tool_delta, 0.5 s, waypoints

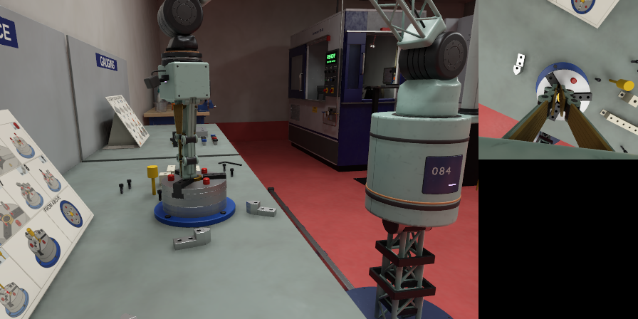R -125 189 747, 0 100 0, -48 0 87, 6. Camera 307, 0 22 98, 100 1 0

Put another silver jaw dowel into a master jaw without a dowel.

R500500500500500500511
